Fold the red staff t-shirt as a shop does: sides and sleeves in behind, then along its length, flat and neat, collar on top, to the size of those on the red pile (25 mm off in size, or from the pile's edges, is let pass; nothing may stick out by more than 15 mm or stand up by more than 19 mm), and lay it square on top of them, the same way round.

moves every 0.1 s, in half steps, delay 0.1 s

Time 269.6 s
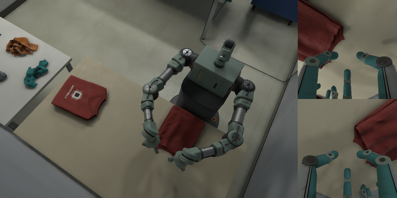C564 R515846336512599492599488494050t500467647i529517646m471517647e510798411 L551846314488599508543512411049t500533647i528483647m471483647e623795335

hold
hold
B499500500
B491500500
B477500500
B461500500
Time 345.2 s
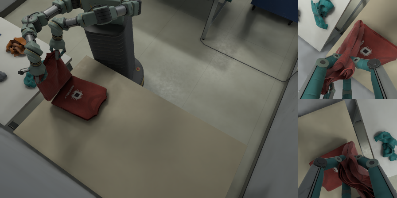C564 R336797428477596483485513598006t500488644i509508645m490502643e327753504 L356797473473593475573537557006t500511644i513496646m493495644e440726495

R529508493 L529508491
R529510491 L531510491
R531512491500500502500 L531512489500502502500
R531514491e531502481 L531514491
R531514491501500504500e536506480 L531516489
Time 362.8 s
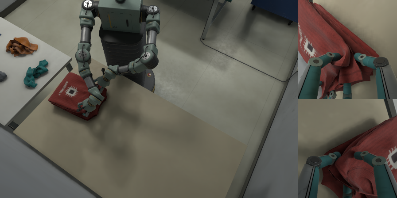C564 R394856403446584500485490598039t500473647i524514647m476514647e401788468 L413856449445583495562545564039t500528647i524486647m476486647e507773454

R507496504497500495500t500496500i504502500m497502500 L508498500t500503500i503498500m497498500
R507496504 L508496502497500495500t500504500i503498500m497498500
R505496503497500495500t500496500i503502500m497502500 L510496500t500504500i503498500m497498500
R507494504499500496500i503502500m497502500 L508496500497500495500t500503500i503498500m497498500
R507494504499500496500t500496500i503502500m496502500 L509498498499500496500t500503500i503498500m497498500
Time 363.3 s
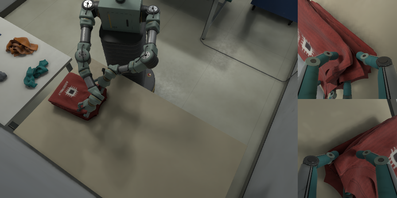C564 R395856402449586499485492599049t500467647i528516647m472516647e401788468 L415856448447585494564544564050t500533647i528483647m472484647e507771454

R509494504499500496500 L508496500497500495500t500503500i504498500m497498500
R510494502497500495500t500496500i503502500m497502500 L508496500497500495500t500503500m497498500
R510496502497500495500 L510496500
R510496500497500495500 L513498499497500495500
R515496499498500493500 L517498496498500493500t500501500
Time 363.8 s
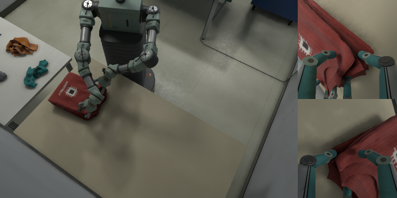C564 R397856402452587498485494599058t500462647i532519647m468518647e400787468 L416856447450586493565543563058t500537647i532481647m468481647e507770454

R519494498496500493500 L517496496498500491500
R519494498496500491500 L520496495498500491500
R519494498496500493500 L517496496496500493500
R516496500498500493500 L519498496496500493500
R519496498496500493500 L519498496496500493500
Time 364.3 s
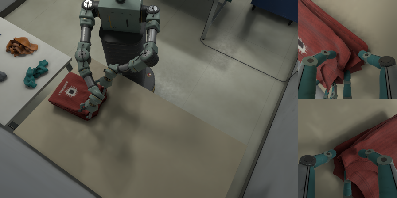C564 R401856400457590496484497599060t500462647i533519647m467519647e401787467 L420856446455589491567540562059t500538647i532481647m467481647e507767454

R519496498496500491500 L520496495496500491500
R519494498496500491500 L520496495496500491500
R517494498498500493500 L518496494498500491500e498482501
R519494498496500493500 L519498496498500493500
R519496498496500493500 L517496496496500493500
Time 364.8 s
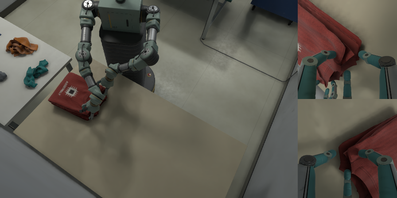C564 R405856398462592494484500599060t500462647i533519647m467519647e403786467 L425856444461591489570538561059t500538647i532481647m467481647e507764454

R518496500496500491500 L519496496496500493500
R516496500496500491500 L518496494496500491500
R518496500496500491500 L520498495498500491500
R517496498496500493500 L520498495496500493500
R519494498496500493500 L520496495496500493500
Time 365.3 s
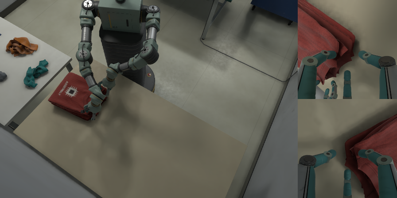C564 R409856396468594491485504599060t500462647i533519647m467519647e403786467 L429855442466593487572535560059t500538647i532481647m467481647e507761454

R519494498496500493500 L520494495496500491500
R519492498496500491500 L520494495496500491500
R519492498496500491500 L520496495496500491500
R519492498494500490500 L520496495496500491500
R519494498494500490500 L520494495496500491500
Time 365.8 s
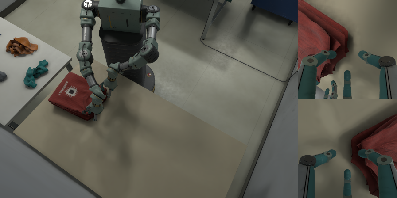C564 R414855394474596488485508599060t500462647i533519647m467519647e405786467 L434855440473595484574532559059t500538647i532481647m467481647e507758455

R519492498494500490500 L520494495494500490500
R519492498494498490500 L518494494496500491500e500500500
R519492498494498492500 L520496495496500491500e509510498
R517492498494500492500 L520494495496500491500e509512498
R515484499496500493500e502490499 L517486498494500490500e502500499
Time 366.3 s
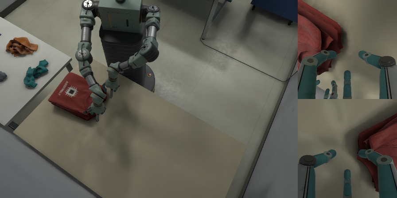C564 R418854393481597484485513598060t500462647i533519647m467519647e403786467 L438854438479596481576529558059t500538647i532481647m467481647e507756455

R512476501496500491500 L511476498494500490500
R508468502494500492500 L508468500494500490500
R507468504494500492500 L506466499494500492500
R507466504494500492500 L508468500494498492500
R507464504496500491500 L506468499496498493500
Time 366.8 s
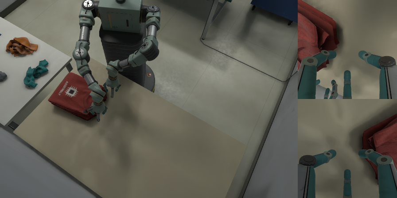C564 R421849391487597479486519597060t500462647i533519647m467519647e397782467 L441849437486596476578525557059t500538647i532481647m467481647e506751456

R501464504 L501466502497500495500
R496464507499500498500 L495462505
R490462508 L490460506
R489460510 L490462508
R489460510 L490462506
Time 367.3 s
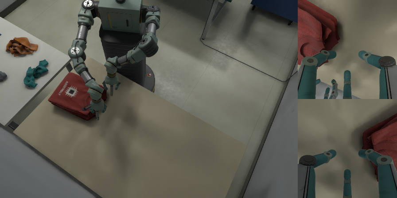C564 R421843392490597478487521597060t500462647i533519647m467519647e393779467 L441843437488596475579524557059t500538647i532481647m467481647e505746457

R489460510 L492462508
R490460508 L490460506
R492460508 L490460508
R492460508 L490460508
R492462508 L492462506
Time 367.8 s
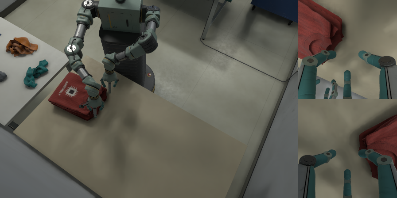C564 R419835393490597478487521597060t500462647i533519647m467519647e389774467 L438835438488596475579524557059t500538647i532481647m467481647e504740459

R494472507 L495474505
hold
hold
hold
hold
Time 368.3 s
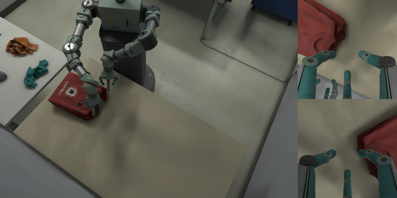C564 R418830393490597478487521597060t500462647i533519647m467519647e387771468 L437830438488596475579524557059t500538647i532481647m467481647e504737460

hold
R495488505t500493500i507504500m493504500 L496490507502500500500t500508500i507496500m493496500
R488480507502500500500t500484500i514508500m486508500 L489482512t500516500i515492500m486492500
R482472508t500477500i520512500m480512500 L483474512504500501500t500523500i521488500m479488500
R479470509504500501500t500475499i523513499m477513499e498480500 L480470514504500501500t500524500i523487500m477487500e494500501
R477468509t500474499i524514499m476514499 L478468515506500501500t500526499i524486499m476486499e488492505
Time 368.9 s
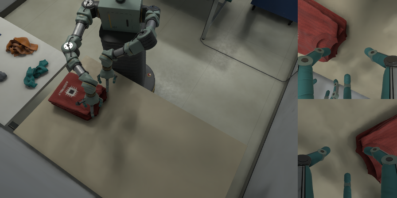C564 R416827394490597479487520597096t500443647i548528648m452528647e386770468 L435827440488596476579524557096t500557647i549472647m452472647e503736461

R477468509503500503500t500480500i519511499m482510500 L477468517506500501500t500521499i518489499m481489499
R475466510503500503500t500490500m488507499 L475466517506502501500t500512500i511493499
R475464510505500503500t500495500m495503500 L475464517506502501500t500505500
R473462510t500496499 L475462517506500501500t500502500
R473462510505502503500t500498500 L475462519508500500500t500501500
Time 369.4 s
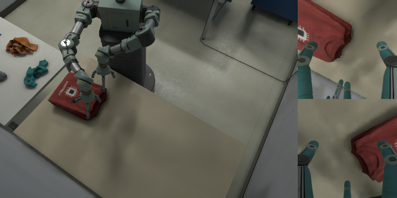C564 R410820395488598482487517598142t500419647i571541647m429541646e383765469 L429820443487597481579522558142t500582647i571459646m429459646e500733463

R470460511 L473460518508500502500
R470460511505500503500 L472460520508502502500
R470458511505500503500 L472460520508500502500
R470458511505500503500 L472460522508500502500
R470456511505502503500 L471458520508500502500
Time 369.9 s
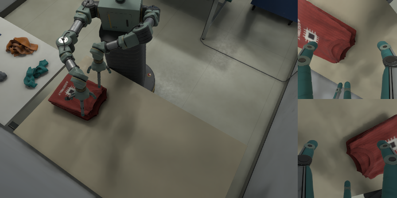C564 R403812397486598486487513598142t500418647i571541647m429541647e381760470 L423812447486598487579519559142t500583647i571459646m429459646e497730465

R469456511 L471456520508502502500
R470456511505500503500 L471456520508502502500
R469456511505500503500 L470458522508502502500
R470456511505500503500 L470458522508500502500
R470458511505500503500 L471456520508500502500
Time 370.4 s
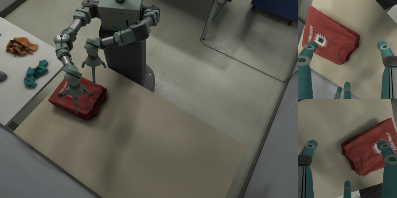C564 R395803399484598489487509599142t500418647i571541647m429541647e380755471 L416803451485599493579516559142t500583647i571459646m429459646e493727467

R470456513505500503500 L472456520508500502500
R470456513505500503500 L472458520506500501500
R470458511 L472460520506500501500
R472458512503502503500 L472460520508502502500
R472460512505502503500 L473460518508502502500e478516499
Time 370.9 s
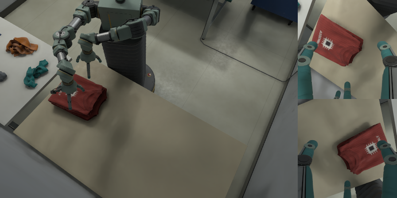C564 R388794400482598493487505599142t500418647i571541647m429541647e380750472 L409794455484599499579514560142t500583647i571459646m429459646e487725470

R474460512 L475460519508500502500e479524493
R475462510505500503500 L475462519506500501500e477528492
R474462512503500503500 L477464517506500501500e474526496
R476466513503500503500 L477466517506500501500e474524498
R502498507500500500500 L503498503500500500500e497506497
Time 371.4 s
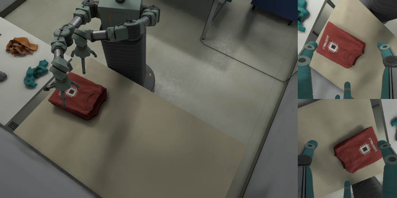C564 R381785402480598497488500599142t500418647i571541647m429541647e383745472 L402786459483598505579511560142t500583647i571459646m429459646e482729470

hold
hold
hold
hold
Rt500501500i499499500m501499500 Lt500499500i499501500m501501500
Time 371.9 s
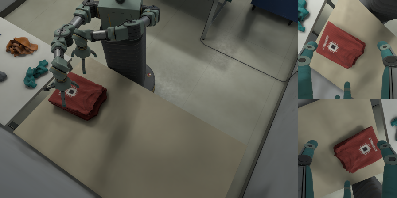C564 R382787402480598497488501599142t500418647i571541647m429541647e383746472 L404787459483599504579511560142t500583647i571459646m429459646e483728470

R504502509t500509500i492495500m508495500 L501502502t500490500i492505500m508505500
R506508508498500500500t500512500i490494500m510494500 L504508501498500500500t500488500i489507500m511506500
R508514508t500511500i490494500m509495500 L506512499496500499500t500489500i490506500m510506500
R506516508499500498500t500508499i491495499m509495499 L509514498t500492500i490506500m510505500
R508516508499500498500t500506500i490494500m509495500 L509516498496500499500t500494500i490506500m510506500
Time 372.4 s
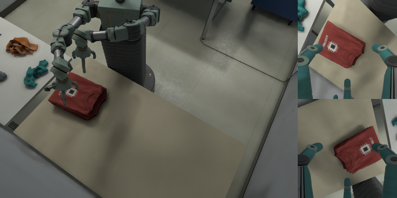C564 R383789402480598496488501599123t500431647i560534647m440535647e381747472 L404789458484599502579512560122t500570647i559466647m440466647e483728469

R508518508t500505500i490494500m509495500 L509518498496500499500t500495500i490506500m510506500
R511518507499500498500t500506500i489494500m510494500 L506518499496500499500t500495500i490506500m510506500
R508520508499500498500t500507500i490494500m510494500 L506518499496500499500t500493500i490506500m510506500
R511520507497500497500t500508500i490494500m510494500 L507520498496500499500t500492500i490506500m510506500
R509522506t500508500i490494500m510494500 L507522498496500499500t500491500i490506500m510506500
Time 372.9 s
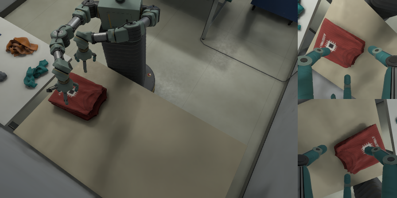C564 R384794403482598495488503599093t500440647i544526647m454526647e377749473 L405793457485599500579513559092t500560647i544475647m455474647e483730468

R509524506499500498500t500508500i490494500m510494500 L509524498496498499500t500491500i490506500m510506500
R509524506499500496500t500509500i490494500m510494500 L509524498494498499500t500491500i489506500m510506500
R511526507t500509500i489494500m511494500 L509524496t500492500i489506500m511506500
R511526507497500497500t500511500i489494500m511494500 L507524498494500499500t500489500i489506500m511506500
R511528507497500497500t500512500i489494500m511494500 L509526498t500488500i489506500m511506500
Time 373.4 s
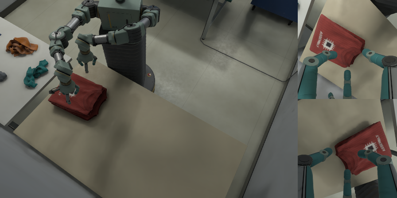C564 R386800403485599494488504599061t500454647i529517647m469518647e373753473 L406799456486599496579514560060t500546647i529483647m470483647e484732467

R509526506t500512500i489494500m511493500 L509528498494500499500t500487500i489506500m511506500
R509528506499500498500t500513500i493496500m511494500 L509530496t500487500i495503500m507504500
R509528506499500498500t500513500i495497500m506497500 L509530496494500499500t500486499i495503499m505503499
R511530507497500495500t500513500i497498500m504498500 L507528496t500486499m504502499
R511530507t500502499i496498499m504497498 L507530498495500497500t500497499i494503498m505503498
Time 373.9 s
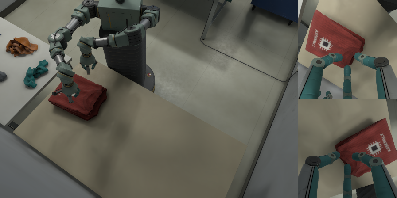C564 R388807404487599492488506599029t500474647i518510647m483510647e370757474 L407806455487599493579515559028t500525647i518489647m482490647e484734466

R511532507497500497500t500506497i490494495m510494495 L507532498495500497500t500495497i488507495m512507495
R509530506499500498500t500502499i498499499m502499499 L507532498495500497500t500499500i500501500m501500500
R509532504497500497500t500509498i494496497m506496497 L507532496494500499500t500492498i495503497m505503497
R509532504t500512496i490494494m511494494 L509532496494500499500t500488496i491505494m509505494
R511532505497500497500t500514494i485491490m516491490 L509534496494500499500t500501501i503498502m497498502
